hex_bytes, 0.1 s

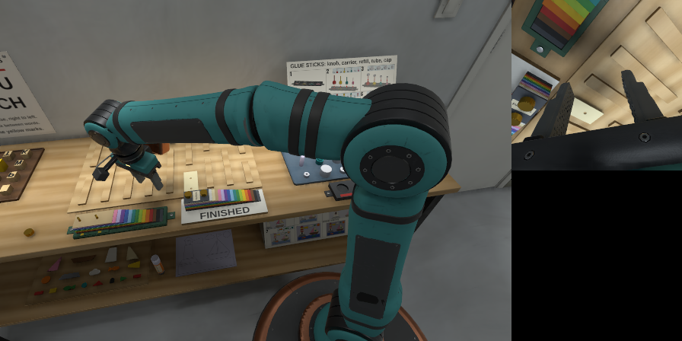R -286 580 524, 8 99 15, -91 1 42, 54. Camera 1448, 2 71 71, 100 -2 0

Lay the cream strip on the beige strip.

74273C86F7DC85F68481A
